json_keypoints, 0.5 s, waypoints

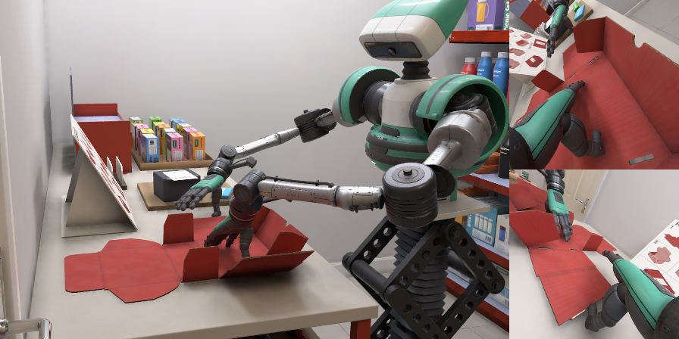R 487 -261 890, 12 37 -92, 72 61 33, 96, tips 11 14 107, 27 143 97, 5 153 101, -18 145 98, -38 124 84. L 488 56 875, 1 11 -99, -12 99 11, 96, tips 15 -19 106, 25 -144 96, -3 -159 94, -18 -147 95, -38 -124 85. Base. Camera 839 1270 1379, -29 -93 -22, -95 30 1
{"right": {"points": [473.2, -304.9, 1000.5, 445.6, -296.0, 870.4, 529.3, -225.6, 909.2], "thumb": [10.8, 14.2, 107.3], "index": [26.8, 143.4, 97.0], "middle": [4.7, 153.0, 101.4], "ring": [-18.1, 144.8, 97.6], "little": [-38.4, 124.1, 84.4]}, "left": {"points": [487.5, 43.1, 994.6, 481.3, 113.6, 881.7, 495.0, -0.9, 869.1], "thumb": [15.0, -18.8, 105.9], "index": [25.4, -144.4, 95.7], "middle": [-2.9, -159.0, 94.0], "ring": [-17.5, -146.6, 95.2], "little": [-38.3, -123.5, 84.8]}, "base": [0.0, 0.0, 0.000]}

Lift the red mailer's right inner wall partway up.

{"right": {"points": [475.0, -323.8, 1007.1, 447.9, -279.4, 884.4, 531.9, -223.0, 941.1], "thumb": [15.4, 15.3, 107.4], "little": [-38.7, 124.9, 83.1]}, "left": {"points": [489.3, 44.6, 977.3, 480.6, 118.5, 866.8, 494.1, 4.6, 850.3], "thumb": [15.6, -15.5, 107.0], "index": [27.3, -142.1, 98.4], "middle": [-5.3, -155.8, 98.1], "ring": [-17.4, -145.6, 96.5], "little": [-38.3, -123.2, 85.0]}, "base": [-0.1, 0.1, 0.000]}
